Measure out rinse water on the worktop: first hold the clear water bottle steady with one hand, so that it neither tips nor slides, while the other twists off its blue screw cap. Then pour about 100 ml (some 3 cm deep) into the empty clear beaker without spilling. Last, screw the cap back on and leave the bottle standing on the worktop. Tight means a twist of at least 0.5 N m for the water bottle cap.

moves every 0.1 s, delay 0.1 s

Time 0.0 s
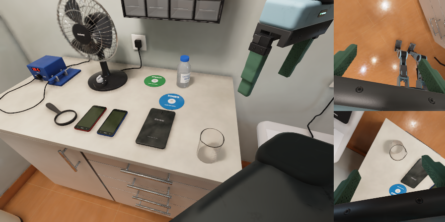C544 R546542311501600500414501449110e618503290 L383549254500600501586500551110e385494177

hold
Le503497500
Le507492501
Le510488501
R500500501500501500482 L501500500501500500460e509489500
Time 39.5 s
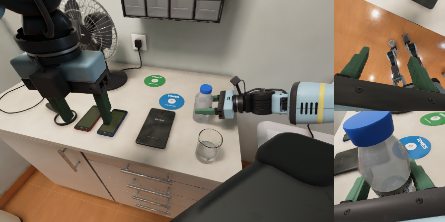C544 R529603363411534531533500594062e627549298 L460557302500600500600500491070e404519252

R500499499500500500533
hold
R500500500
hold
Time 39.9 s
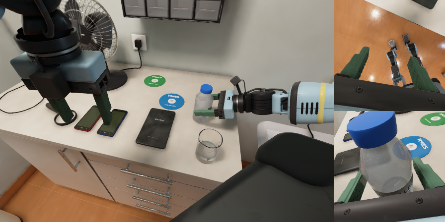C544 R529602363411534531533500594095e627549298 L460557303500600500600500491070e404519253

hold
hold
R504499499
R509497497
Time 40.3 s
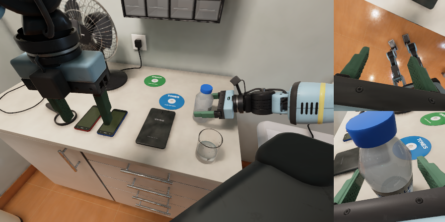C544 R529602363411534531533500594095e627548298 L460557302500600500600500491070e405519252

R518492493
R528486490
R534479488e514477473
R535473488e514476469
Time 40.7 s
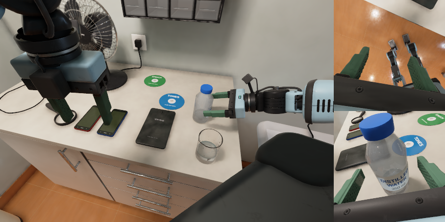C544 R542595359411534532534500594095e632540290 L460557303500600500600500491070e404519253

R529474490
R520480492
R511488496
hold
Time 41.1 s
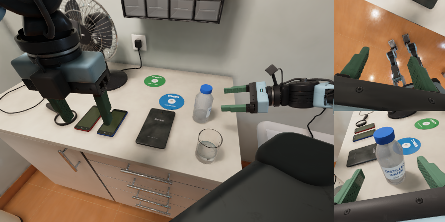C544 R550588356411534532534500594095e635533281 L460557303500600500600500491070e404519253

R501500500
hold
hold
hold
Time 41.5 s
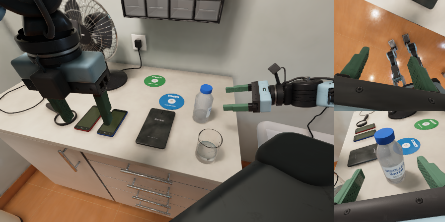C544 R550588356411534531534501594095e635533281 L460557303500600500600500491070e404519253

hold
hold
hold
hold
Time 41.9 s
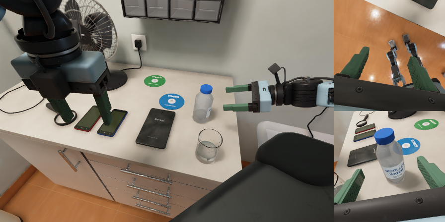C544 R550588356411534531534501594095e635533281 L460557303500600500600500491070e404519253

hold
hold
hold
hold
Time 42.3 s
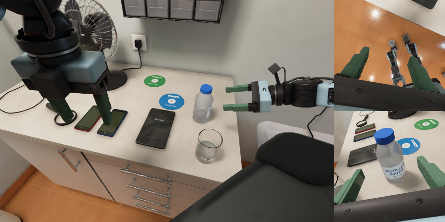C544 R550588356411534531534501594095e635533281 L460557303500600500600500491070e404519253

hold
hold
hold
hold
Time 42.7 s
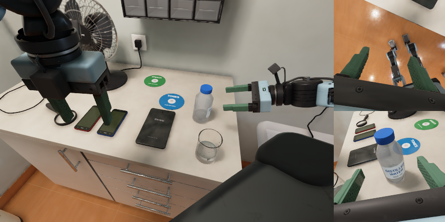C544 R550588356411534531534501594095e635533281 L460557303500600500600500491070e404519253

done
